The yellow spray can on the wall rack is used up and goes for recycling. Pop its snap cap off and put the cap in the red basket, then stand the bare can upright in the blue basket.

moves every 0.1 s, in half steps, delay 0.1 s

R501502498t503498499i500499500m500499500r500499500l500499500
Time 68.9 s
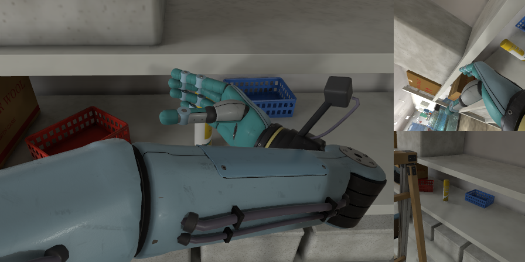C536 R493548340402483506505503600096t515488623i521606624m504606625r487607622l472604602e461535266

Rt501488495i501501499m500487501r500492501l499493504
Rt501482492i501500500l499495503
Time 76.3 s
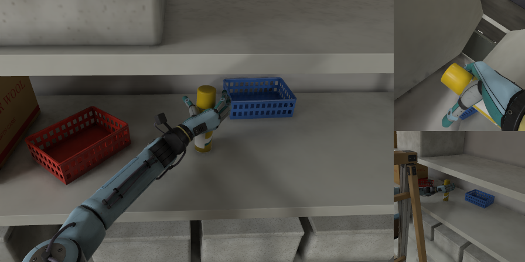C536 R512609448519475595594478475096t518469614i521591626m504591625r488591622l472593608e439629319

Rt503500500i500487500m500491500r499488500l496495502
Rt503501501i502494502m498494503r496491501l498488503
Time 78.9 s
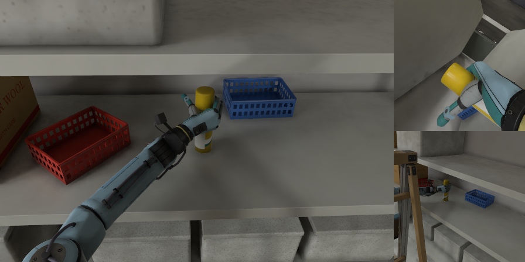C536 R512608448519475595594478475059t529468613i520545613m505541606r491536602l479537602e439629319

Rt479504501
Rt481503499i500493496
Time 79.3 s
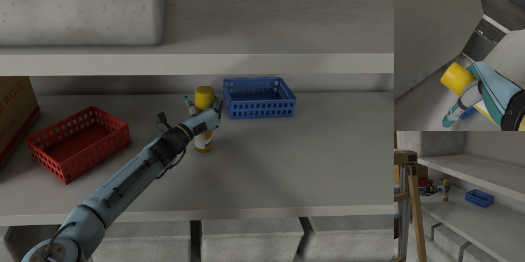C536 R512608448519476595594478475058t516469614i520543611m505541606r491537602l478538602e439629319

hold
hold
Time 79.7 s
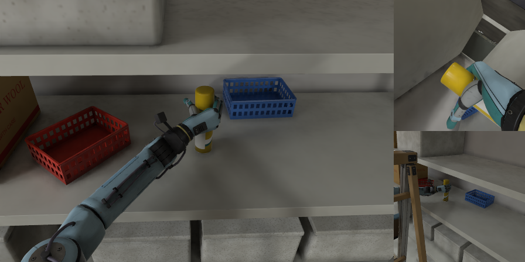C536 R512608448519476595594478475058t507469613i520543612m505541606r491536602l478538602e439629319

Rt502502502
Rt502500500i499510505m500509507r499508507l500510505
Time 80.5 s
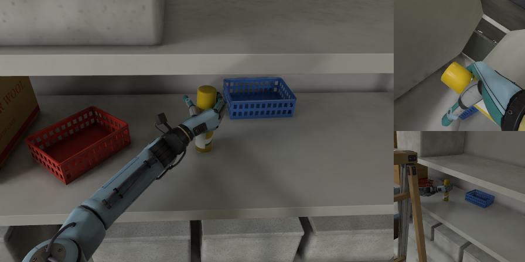C536 R512609448519475595594478475082t517470615i518570624m505564622r488559617l476564611e439629319

Rt494501500i499512501m500512503r499511503l500511500
Rt497499498i499512500m500512502r499512503l499511499
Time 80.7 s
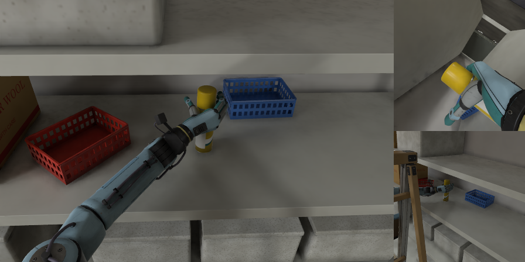C536 R512609448519475595594478475086t512474617i518578625m506572625r487566620l476571611e439629319

Rt496496496i499513499m500511501r499512502l499509499
Rt499497498i499513499m501510501r499512501l499507499
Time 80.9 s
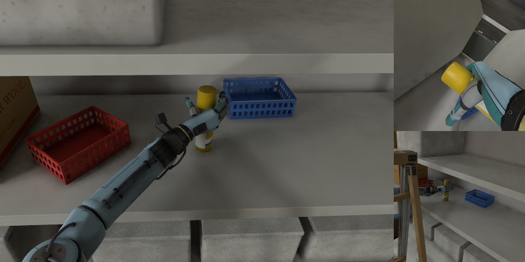C536 R512609448519475595594478475096t510471615i518586625m505580626r487574622l475577611e439629319

Rt505498500m501510500r499512501l500503500
R500500496t505500501i499507499m501509499r499512500
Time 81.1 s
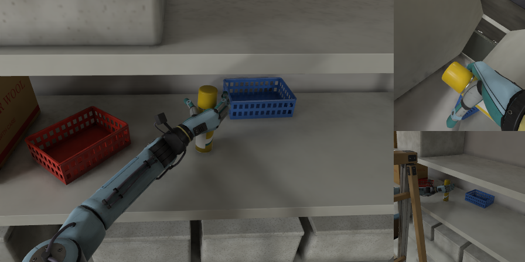C536 R512609448519475595594478475096t509470614i518594624m505587626r486582622l475582610e439629319

R496500482t498503501m501508498r499512499l500501500
R491500464497500501500t495502500m501508498r499510499l500503500
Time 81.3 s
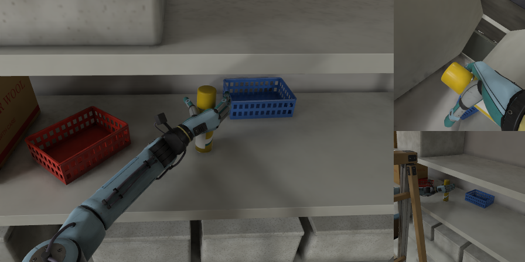C536 R512609447519475595594478475096t513470615i518598624m505592626r485590623l475582610e439629319

R487494460492506507500t499499499m501507498r499507499
R487488462485512513500t505496498l499504499
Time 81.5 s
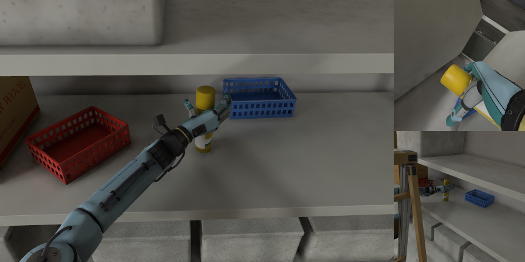C536 R511609445519476595594478475096t509472615i518599623m505597624r485596622l474585610e438629317

R487482473479518519500t506496498i501500501m500502500r501502500l498510497e487366478
R487480480476522521500t504498500i502498502m499500502r502502500l499509497
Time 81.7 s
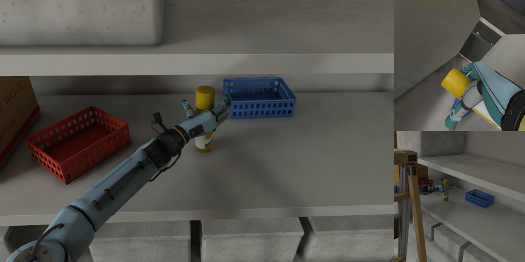C536 R511608442523481595594481473096t513469613i518599623m506600623r484598621l474586610e435623315

R487478487474522525500t503500501i502497502r502501500l499508497e518326491
R486478488472522524500i502500501r502501500l499508497e534326499
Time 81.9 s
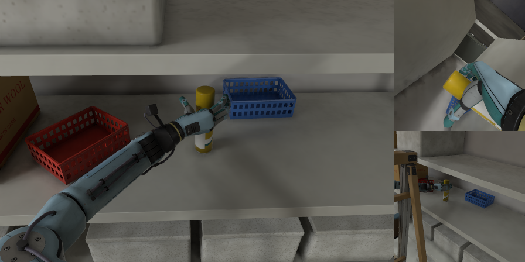C536 R510606440530489595593484468096t515471615i519599625m505600625r486600622l473593608e435612313

R486476488472522524500m499500500e547334501
R487476489473522522500i501502500e550362503
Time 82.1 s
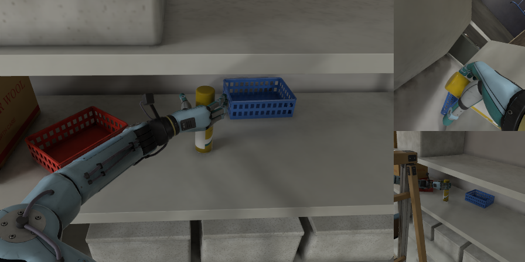C536 R509605439537498593592488463096t517471616i520599625m505600625r487600622l473596607e437598313

R491482491480516517500e538408504
Re521452502
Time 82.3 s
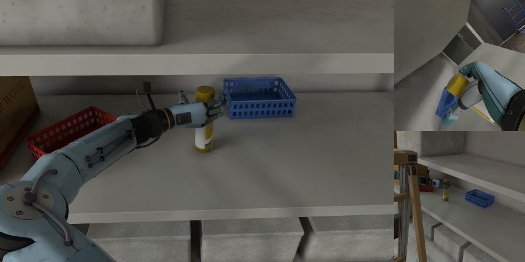C536 R508603438542507590591491459096t517471616i521600625m504600625r487600622l472598606e441586313

hold
hold
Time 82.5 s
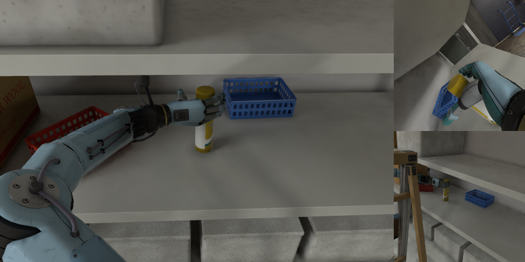C536 R508603438544511589590492457096t517471616i521600625m504600625r487600622l472598606e443581313

hold
hold
Rt498520508i500496500m500496500r500497500l500496502
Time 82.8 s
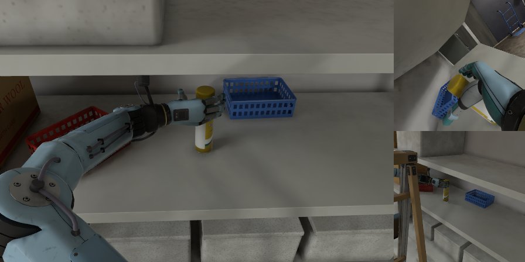C536 R508603438544511589590492457096t517471616i521600625m504600625r487600622l472598606e443580313

Rt498523509i500493500m500493500r500493500l500493503
R501500498t499524507i500491500m500490500r500490500l500491503
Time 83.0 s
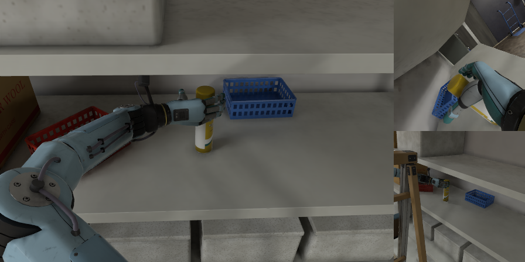C536 R508603438544511589590492457096t516480620i521597626m504598625r487599622l472596607e443580313

Rt500516503i500490500m500490500r500489500l500491502
Rt500511501i500490500m500489500r500490500l500490501
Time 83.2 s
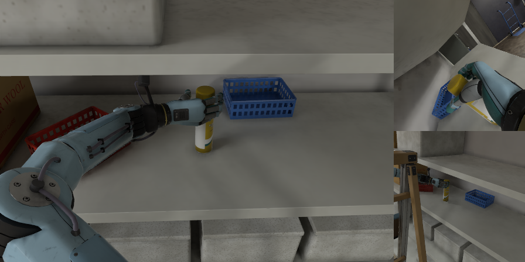C536 R508603438544511589590492457082t515494624i521591625m504591625r487592622l472589609e443580313

Rt500506499i500490500m500489500r500490500l500490500
Rt500504498i500490500m500489500r500489500l500490500
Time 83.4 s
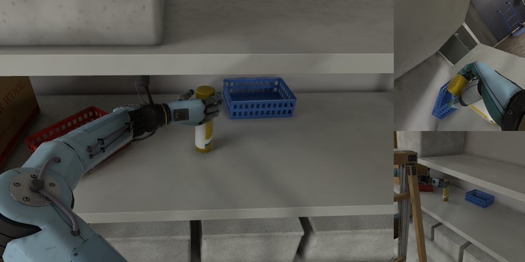C536 R508603438544511589590492457067t515503625i521584625m504584625r487585622l472583610e443580313

Rt500506499i500489500m500489500r500489500l500490500
Rt500508500i500488500m500489500r500489500l500490500
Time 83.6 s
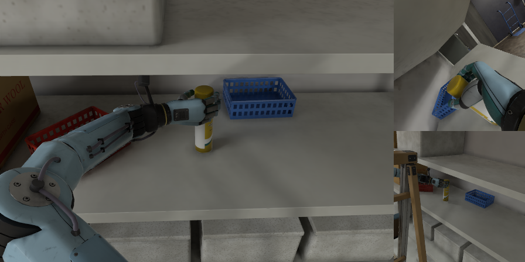C536 R508603438544511589590492457058t515505624i521578626m504577625r487578622l472576609e443580313

Rt500510500i500488500m500489500r500489500l500496500
Rt500509500i500498499m500500499r500499500l500501500
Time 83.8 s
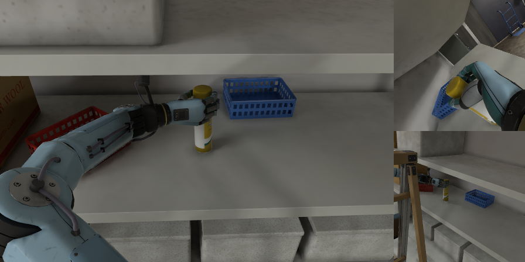C536 R508603438544511589590492457052t515506624i521573626m504573626r487572622l472570609e443580313

Rt500519499i500497498m500500498r500498499
Rt500526498i500494498m500499498
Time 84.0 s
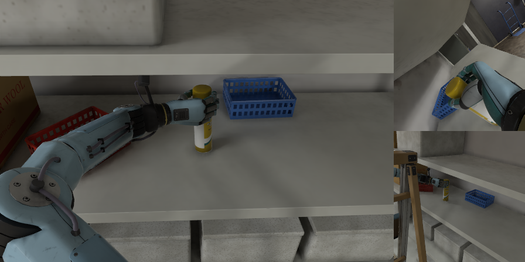C536 R508602438544511589590492457052t516506624i521573626m504573626r487572622l472571609e443580313

Rt500523498i500491498m500495499
Rt500523497i500487497m500492498l500498500
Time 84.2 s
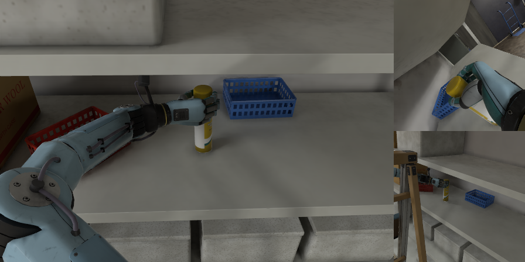C536 R508603438544511589590492457050t516509625i521575625m504575625r487573622l472572609e443580313

hold
Rt499522497i499487498
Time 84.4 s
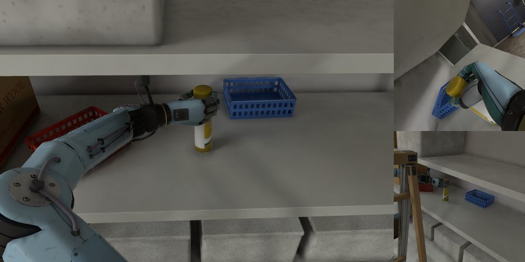C536 R508603438544511589590492457050t516509625i521574625m504574625r487573622l472571609e443580313

Ri499488498
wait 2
R501488498e511480501
R501472498e519462498
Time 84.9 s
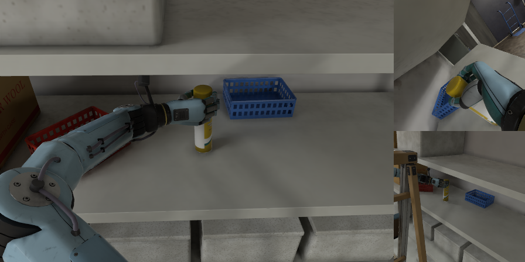C536 R508603438544511589590492457050t516509624i521574625m504574625r487573622l472570609e443580313

R503460499e521456497
R496454498e517462493
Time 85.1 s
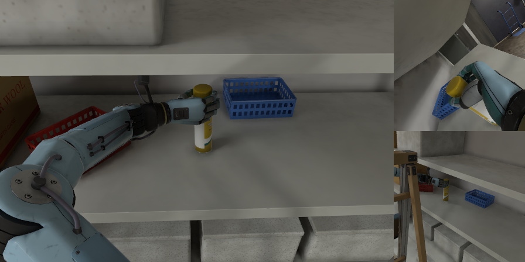C536 R508601438544511589590492457050t516509624i521574625m504574625r487573622l472570609e445578313

R471448495498498499500e506468483
R442448491496492496500t499522497i500488498m501493499r501496499l500498500
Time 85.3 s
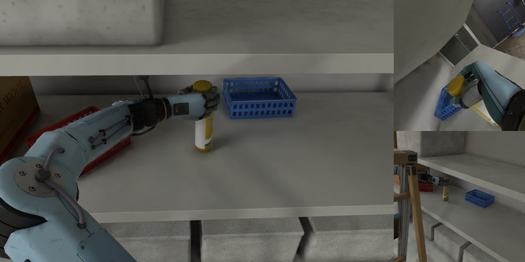C536 R508597438544511589590492457048t516510624i521573625m504573625r487573622l472570609e446574313

R427466486488484487500t498522497
R427492481484476479500
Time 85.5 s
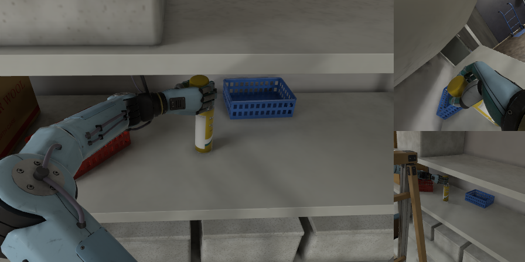C536 R504593438543512590590491458047t516510624i521573625m504573625r487573622l472570609e446572311

R430510479479470474500
R435518479478468471500
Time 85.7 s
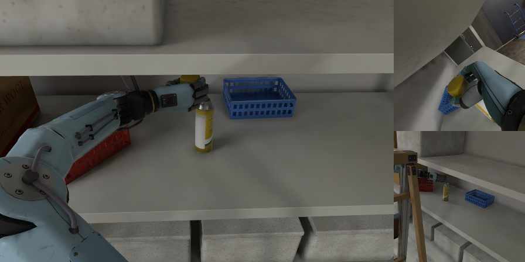C536 R498591437538514591592485464047t515510624i521573625m504573625r487573622l472568609e445571307

R436520480477468471500e463514439
R436522480477466471500
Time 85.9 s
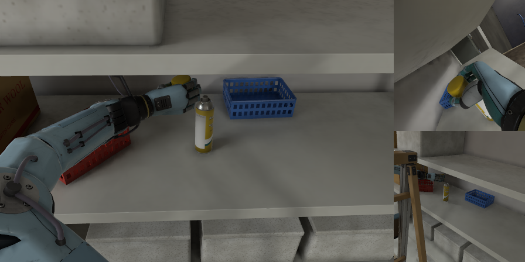C536 R492593435531517593593476473047t515510624i521572626m504573625r488573622l472568609e442571302

R436522481477466471500
R436522480477466471500
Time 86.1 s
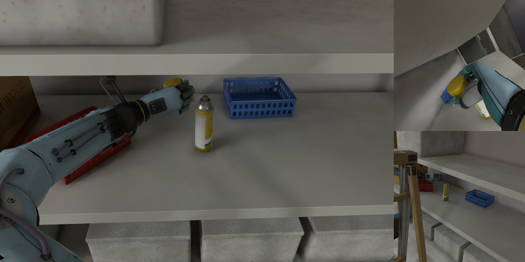C536 R487594434524520595593467483047t515510624i521572626m504573625r488573622l472568609e439572298

R436524481477466471500
R436522480475466470500t500522497
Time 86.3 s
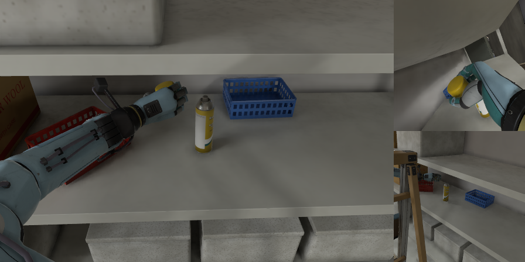C536 R481596432517525595591458495047t515510624i521572626m504573625r488573622l472568609e436573293

R436522481475466470500
R436522480477466471500e470534447
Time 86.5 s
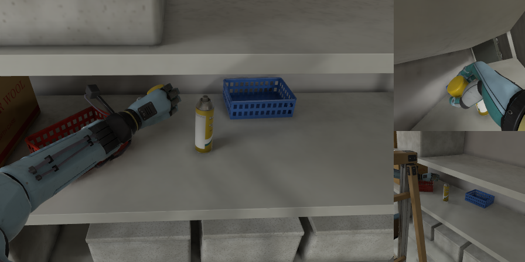C536 R476598431510530595587451506047t515510624i521572626m504573625r488573622l472568609e434575289

R436522481477466471500e469544451
R435520483477466471500e465560454
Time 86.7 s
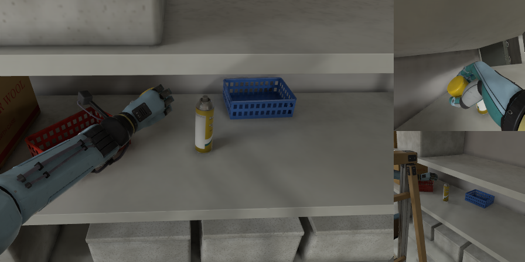C536 R470600429504536593581445518047t515510624i521572626m504573625r488573622l472568609e432577285

R433520487477468471500e470556461
R430520492475468470500e486522471
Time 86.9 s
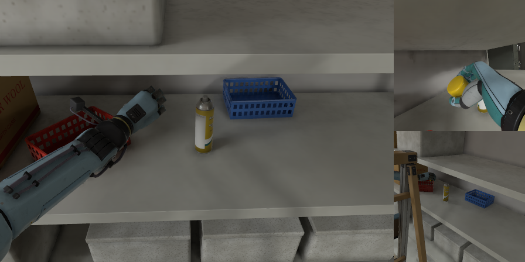C536 R465602428499542591574440529047t515510624i521572626m504573625r488573622l472568609e430581281

R428520496475468470500e512464486
R426516501477466471500t501522497m500493498e532420498
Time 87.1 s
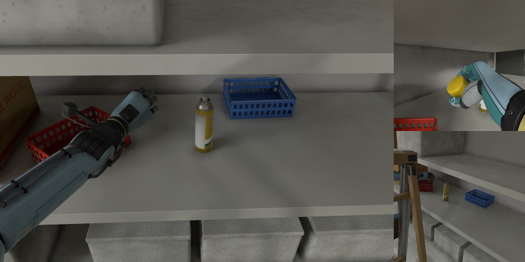C536 R459604427494548588566436539047t515510624i521572626m504573625r488573622l472568609e428584278

R420516505477466471500e547400510
R419514506477464471500e552400517
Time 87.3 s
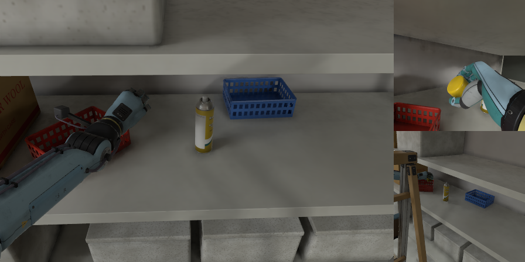C536 R453605427491554583557434549047t515510624i521572626m504573625r488573622l472568609e429580277

R417512505477464471500e554408522
R417512505477464471500e552418526
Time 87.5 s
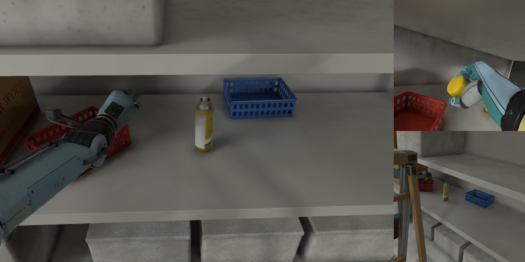C536 R446607428489561579546433558047t515510624i521572626m504573625r488573622l472568609e433572279

R419514506477466471500e552428530
R416514507475466470500e550438534
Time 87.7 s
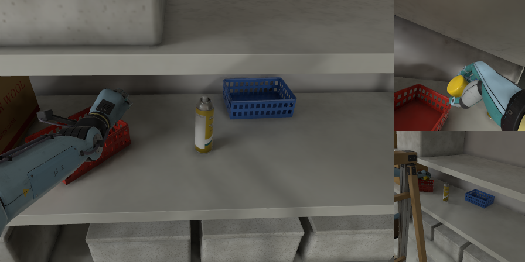C536 R440608428487567573534434567047t515510624i521572626m504573625r488573622l472568609e437566280

R418514508475466470500e550446538
R418512508477466471500e548452542
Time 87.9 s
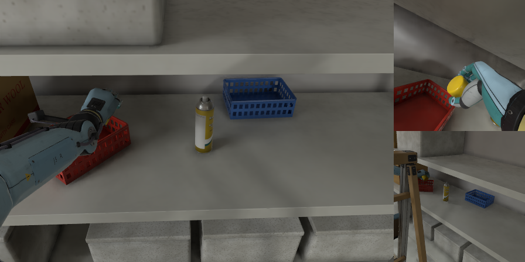C536 R433610428486573567522436574047t515510624i521572626m504573625r488573622l472568609e440561283

R419512506476466472500e546460547
R419512506476464472500
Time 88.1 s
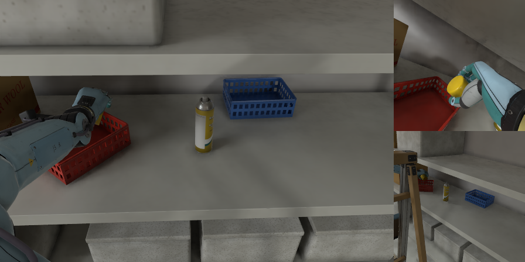C536 R426611429487578561510440579047t515510624i521572626m504573625r488573622l472568609e444558286

R416514507476464472500
R422512508478466473500
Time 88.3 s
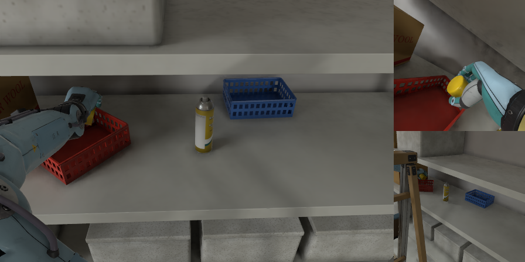C536 R419613429488583554498445584047t516510624i521572626m504573625r488573622l472568609e447555290

R444510505484476479500
R470504501
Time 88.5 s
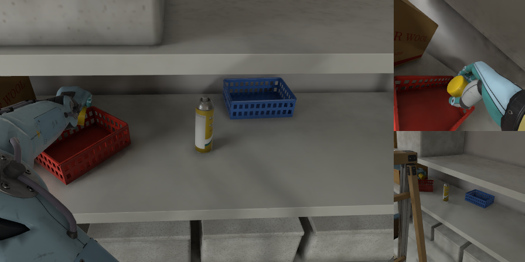C536 R413614430490587547485452586047t516510624i521572626m504573625r488573622l472568609e450554294

hold
hold
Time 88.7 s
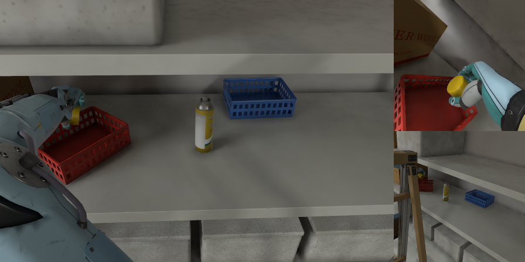C536 R409614430492589544479455587047t516510624i521572626m504573625r488573622l472568609e451554297

hold
R500500500499500502500
